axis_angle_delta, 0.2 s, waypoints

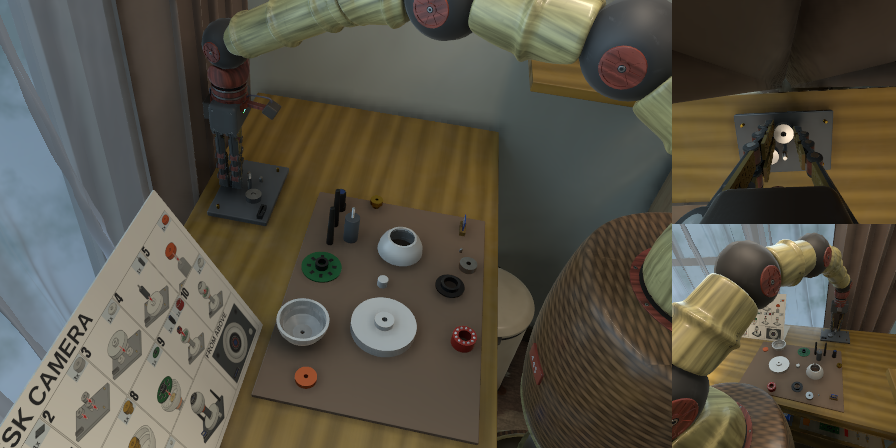R 731 -403 51, 1 0 -100, -16 -99 0, 29. Camera 541 537 829, -2 -72 -69, -100 -4 6

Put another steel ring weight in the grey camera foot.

position: 0.0 -0.1 -0.5; gripper: 1.8
